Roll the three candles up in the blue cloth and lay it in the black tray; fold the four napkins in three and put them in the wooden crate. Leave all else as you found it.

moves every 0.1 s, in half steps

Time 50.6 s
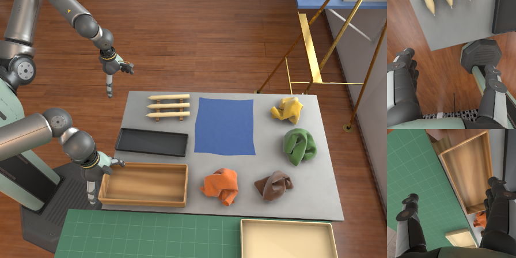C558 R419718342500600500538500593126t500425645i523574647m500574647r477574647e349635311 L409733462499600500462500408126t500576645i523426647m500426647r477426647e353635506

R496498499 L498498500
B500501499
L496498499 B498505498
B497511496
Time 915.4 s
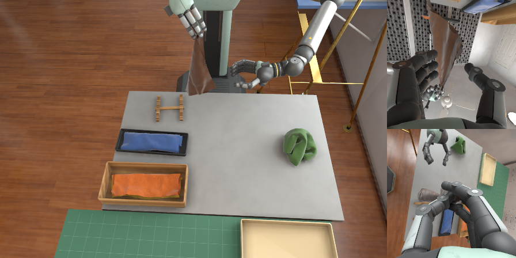C558 R498666456551579464513452413000t500498644i523492643m500511649r477495643e420637538 L535719453401508492509505401050t500535645i523466646m500467647r477467647e640683529

R498500502515522489500 L494514498492512505500
R498500502511520491500 L494514498492512503500
R498498504508514493500 L496510500494508502500
R500496506506510496500 L496504502496506502500
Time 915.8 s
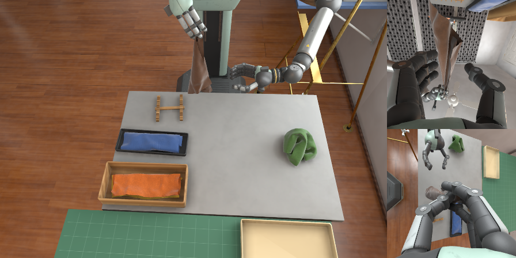C558 R498666456551579465500459409000t500498644i523492643m500511649r477495643e420639537 L534722452400506498502501400050t500535645i523466646m500467647r477467647e637687525

R500498504504506498500
hold
hold
hold
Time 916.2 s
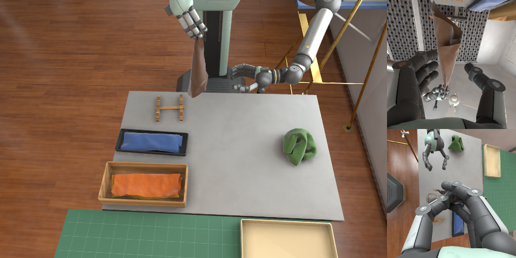C558 R499666456551579465497461408000t500498644i523492643m500511649r477495643e420639537 L534723452400506499501500400050t500535645i523466646m500467647r477467647e636688524

hold
hold
hold
hold
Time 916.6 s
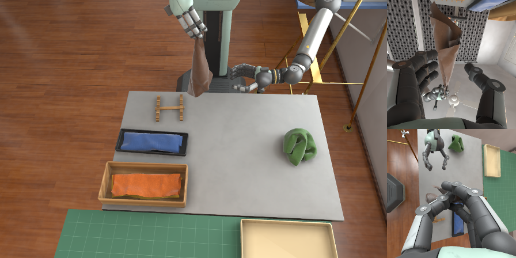C558 R499666456551579465497461408000t500498644i523492643m500511649r477495643e420639537 L534723452400506499501500400050t500535645i523466646m500467647r477467647e636688524

hold
hold
hold
hold
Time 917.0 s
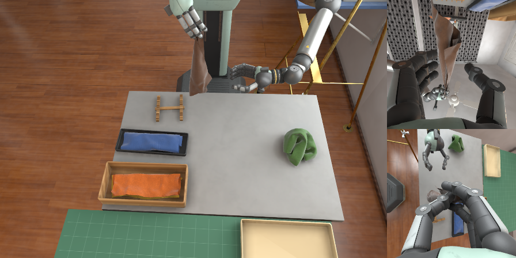C558 R499666456551579465497461408000t500498644i523492643m500511649r477495643e420639537 L534722452400506499501500400050t500535645i523466646m500467647r477467647e636688524

hold
hold
hold
hold
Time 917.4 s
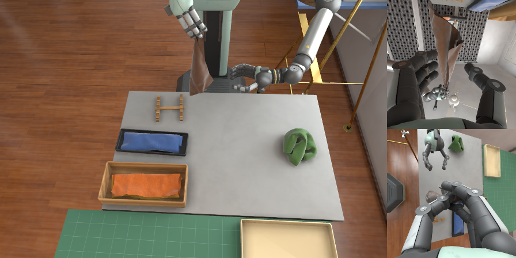C558 R499666456551579465497461408000t500498644i523492643m500511649r477495643e420639537 L534722452400506499501500400050t500535645i523466646m500467647r477467647e636688524

hold
hold
hold
hold
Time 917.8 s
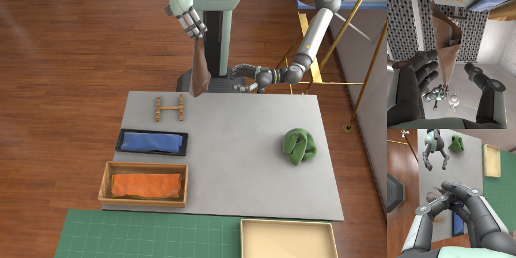C558 R499666456551579465497461408000t500498644i523492643m500511649r477495643e420639537 L534723452400506499501500400050t500535645i523466646m500467647r477467647e636688524

hold
hold
hold
hold
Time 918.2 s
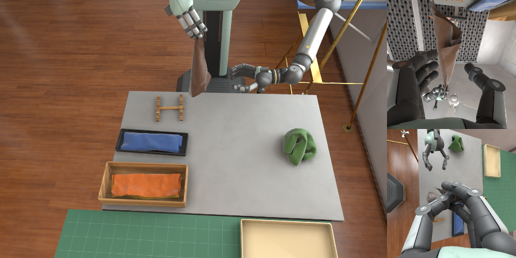C558 R499666456551579465497461408000t500498644i523492643m500511649r477495643e420639537 L534723452400506499501500400050t500535645i523466646m500467647r477467647e636688524

hold
hold
hold
hold
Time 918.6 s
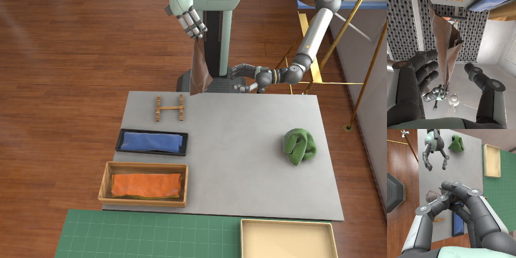C558 R499666456551579465497461408000t500498644i523492643m500511649r477495643e420639537 L534723452400506499501500400050t500535645i523466646m500467647r477467647e636688524

hold
hold
hold
hold
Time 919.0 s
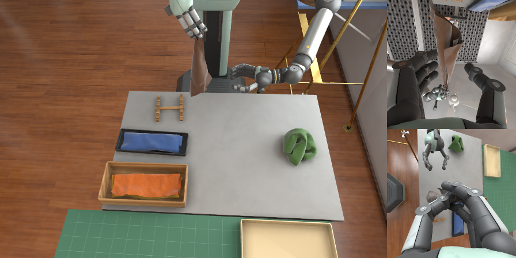C558 R499666456551579465497461408000t500498644i523492643m500511649r477495643e420639537 L534723452400506499501500400050t500535645i523466646m500467647r477467647e636688524

hold
hold
hold
hold
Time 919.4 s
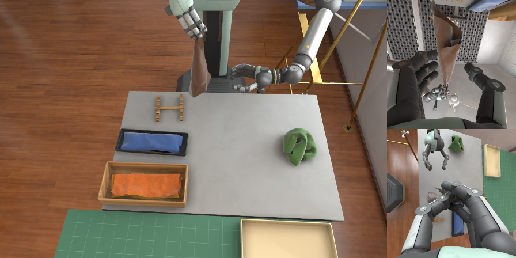C558 R499666456551579465497461408000t500498644i523492643m500511649r477495643e420639537 L534723452400506499501500400050t500535645i523466646m500467647r477467647e636688524

hold
hold
hold
hold
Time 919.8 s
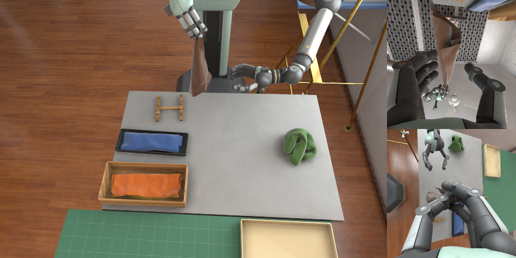C558 R499666456551579465497461408000t500498644i523492643m500511649r477495643e420639537 L534723452400506499501500400050t500535645i523466646m500467647r477467647e636688524

hold
hold
hold
hold
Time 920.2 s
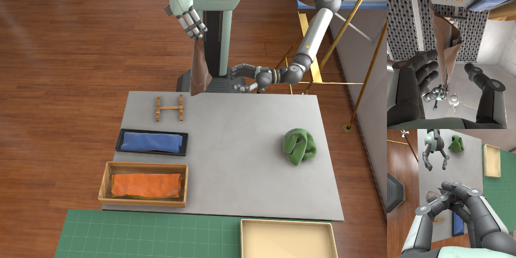C558 R499666456551579465497461408000t500498644i523492643m500511649r477495643e420639537 L534723452400506499501500400050t500535645i523466646m500467647r477467647e636688524

hold
hold
hold
hold
R498498502502502500500 L498498502498498500500i500501500
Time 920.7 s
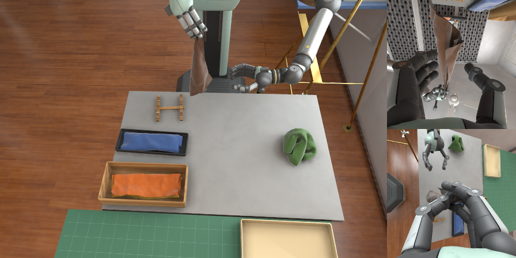C558 R498666456550579465497461408000t500498644i523492643m500511649r477495643e420639537 L534723452400506499501500400050t500535645i523466646m500467647r477467647e636688524

R498498502502504498500 L496498502t500499500m500501500r500501500
R498496502504506498500 L492496505500496502500
R496496502504508496500 L490496505500494502500i500501500m500502500r500502500
R498496500506508496500 L490496505500492500500t500497500i500502500
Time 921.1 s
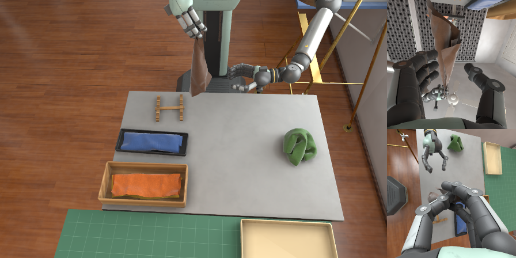C558 R498666456551579465491464407000t500498644i523492643m500511649r477495643e420639537 L533722452400505495505500400048t500534645i523467646m500468647r477468647e637688525

R498498500506508496500 L490496505500492500500t500499500
R498498500506510496500 L490496505498492502500t500499500
R498498500506510496500 L490496505498492502500t500499500i500501500m500501500r500501500
R498496500506510496500 L490496505500492502500i500501500
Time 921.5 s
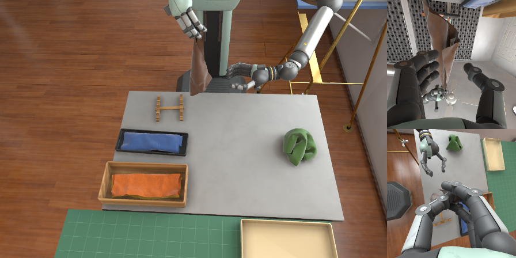C558 R498666455551579465484468406000t500498644i523492643m500511649r477495643e421639536 L531722453401504490510499401047t500533645i523469647m500469647r477469647e638688526

R498496502506510496500 L488496507500492502500t500498500i500502500m500502500r500502500e498494498
R498496502506510496500 L488496505500492502500t500496499e498496496
R498496500506510496500e508494499 L488494505500494502500t500498500m500502500
R498496500506510496500 L490496505500492500500r500501500
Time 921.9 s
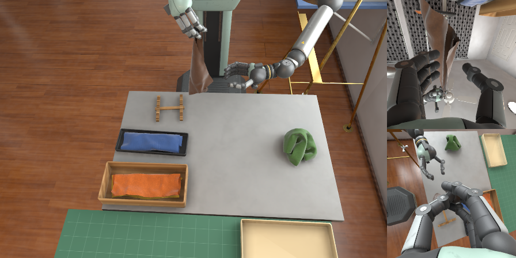C558 R498665455551579465475474407000t500498644i523492643m500511649r477495643e422639536 L528721453401502484516500401042t500530645i523470647m500470647r477470647e638687527

R498496500506510496500 L490496507498492500500i500501500r500501500
R496498500506510496500 L490496505498492502500m500501500r500501500
R496496500506508496500 L490496505500492502500t500499500i500501500m500501500r500502500
R498498500506508496500 L488496505500492502500i500501500m500501500
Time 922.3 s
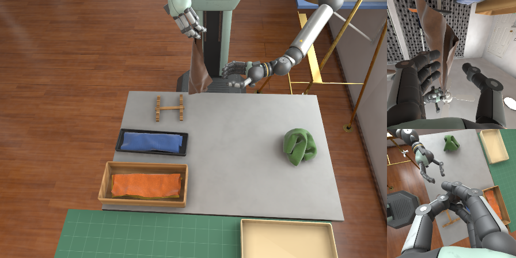C558 R497665454551579465469479407000t500498644i523492643m500511649r477495643e422639536 L526720454403501478522500403041t500530645i523471647m500471647r477472647e639686528

R498496502506510496500 L488496505500492502500i500502500m500501500
R498496502506510496500 L490496505500494500500t500499500m500501500
R498496500506508498500 L492496505500494500500i500501500
R498498500504506498500 L492496505498494502500
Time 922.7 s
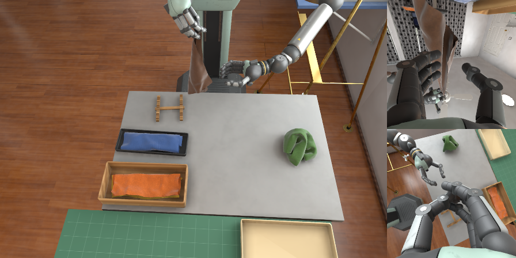C558 R497664454550579465462484409000t500498644i523492643m500511649r477495643e423639535 L525720454404500473527500404039t500529645i523473646m500472647r477472647e640686528

R498498502502504498500
L496498502
hold
hold
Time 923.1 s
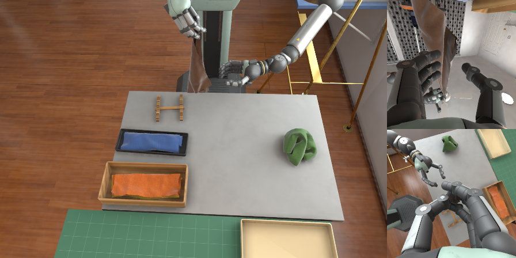C558 R497664454551579465461485409000t500498644i523492643m500511649r477495643e423639535 L524720454404499472528499404039t500529645i523473646m500472647r477472647e640687528

hold
hold
hold
hold
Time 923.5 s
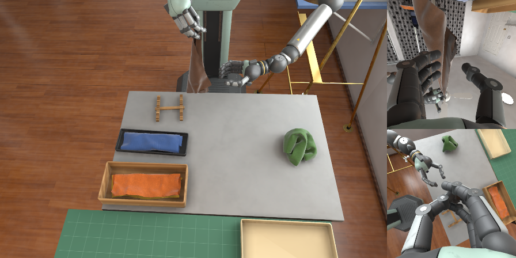C558 R497664454551579465461485409000t500498644i523492643m500511649r477495643e423639535 L524720454404499472528500404039t500529645i523473646m500472647r477472647e640687528

hold
hold
hold
hold
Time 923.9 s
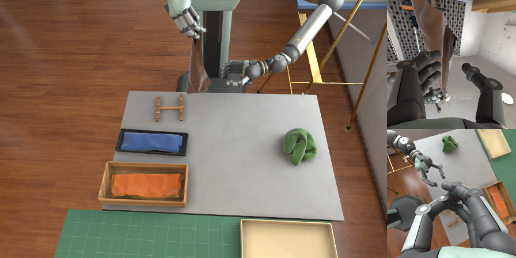C558 R497664454551579465461485409000t500498644i523492643m500511649r477495643e423639535 L524720454404499472528500404039t500529645i523473646m500472647r477472647e640687528

hold
hold
hold
hold
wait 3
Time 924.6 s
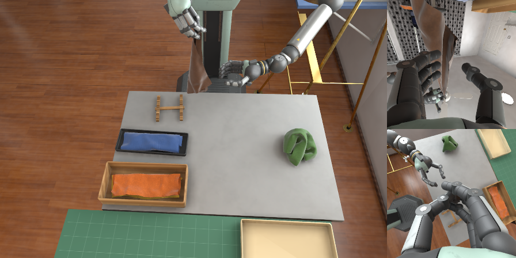C558 R497664454551579465461485409000t500498644i523492643m500511649r477495643e423639535 L524720454404499472528499404039t500529645i523473646m500472647r477472647e640687528

hold
hold
hold
hold
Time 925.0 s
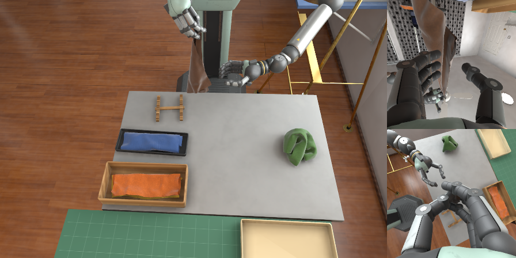C558 R497664454551579465461485409000t500498644i523492643m500511649r477495643e423639535 L524720454404499472528500404039t500529645i523473646m500472647r477472647e640687528

hold
hold
hold
hold
hold
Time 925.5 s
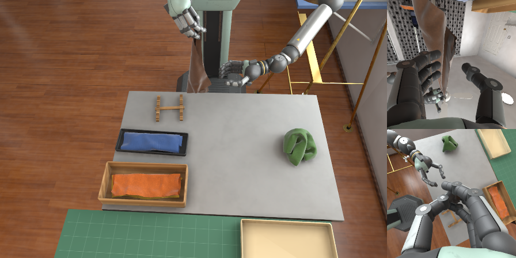C558 R497664454551579465461485409000t500498644i523492643m500511649r477495643e423639535 L524720454404499472528500404039t500529645i523473646m500472647r477472647e640687528

hold
hold
hold
hold
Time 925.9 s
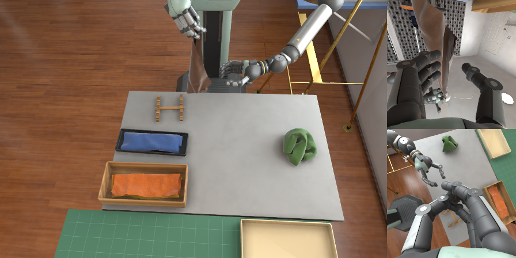C558 R497664454551579465461485409000t500498644i523492643m500511649r477495643e423639535 L524720454404499472528499404039t500529645i523473646m500472647r477472647e640687528

hold
hold
hold
hold
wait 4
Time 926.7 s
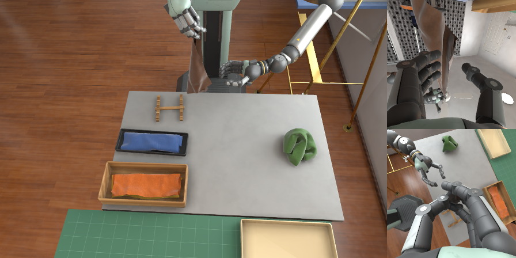C558 R497664454551579465461485409000t500498644i523492643m500511649r477495643e423639535 L524720454404499472528499404039t500529645i523473646m500472647r477472647e640687528

hold
hold
hold
hold
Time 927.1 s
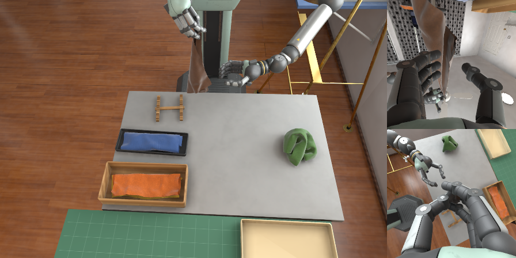C558 R497664454551579465461485409000t500498644i523492643m500511649r477495643e423639535 L524720454404499472528499404039t500529645i523473646m500472647r477472647e640687528

hold
hold
hold
L496498500t500499500i500501500m500501500r500501500
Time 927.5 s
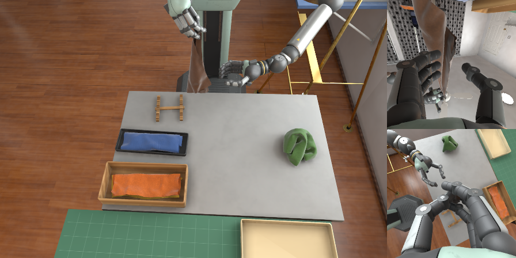C558 R497664454551579465461485409000t500498644i523492643m500511649r477495643e423639535 L524720454404499472528499404039t500529645i523473646m500472647r477472647e640687528

L492496497500504500500m500502500r500502500
L485496491500508500500t500496499
L481494487500510498500t500498500i500501500
L477494486502510498500t500497500i500501500m500502500r500501500
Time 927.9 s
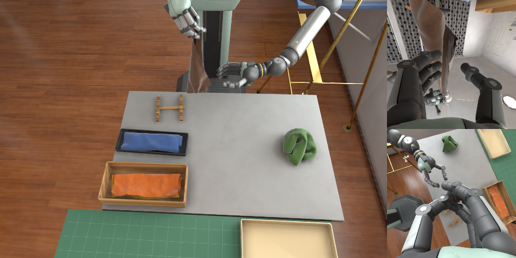C558 R497664454551579465461485409000t500498644i523492643m500511649r477495643e423639535 L521719452403500478522500403035t500527645i523474646m500474647r477474647e636687525

L477494486502510500500t500499500i500501500m500501500r500501500
L475496488500510500500i500501500
L473496492500510500500i500501500r500501500
L474498496500506500500i500501500
